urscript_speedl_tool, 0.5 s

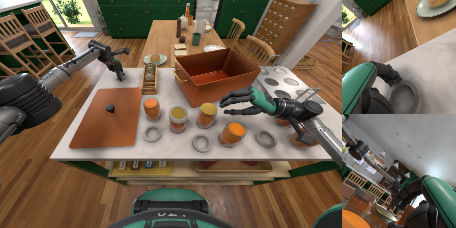R 193 302 262, -80 57 20, -55 -82 15, 27, tips 14 26 124, 24 68 126, 7 68 125, -10 40 66, -21 39 60. L -306 403 609, 0 100 0, 26 0 -97, 63, tips 15 -9 124, 24 -87 125, 7 -86 125, -10 -40 62, -21 -39 55. Base. Head 0 43. Camera 417, 0 79 61, 100 0 0

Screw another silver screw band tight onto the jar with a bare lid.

speedl(in_tool([-0.007, -0.004, -0.024, 0.13, 0.20, 0.39]), a=5) # right
rq_move(101) # right
set_thumb([0.001, -0.035, 0.000]) # right
set_index([0.000, 0.035, -0.001]) # right
set_middle([0.000, 0.035, 0.000]) # right
set_ring([0.000, 0.000, 0.000]) # right
set_little([0.000, 0.000, 0.000]) # right
speedl(in_tool([0.022, 0.044, -0.079, 0.00, 0.00, -0.01]), a=5) # left
rq_move(127) # left
set_thumb([0.000, 0.000, 0.000]) # left
set_index([0.000, 0.000, 0.000]) # left
set_middle([0.000, 0.000, 0.000]) # left
set_ring([0.000, -0.002, -0.006]) # left
set_little([-0.001, -0.001, -0.004]) # left
set_base([0.000, 0.000, 0.000])
set_head([0.00, 0.00])
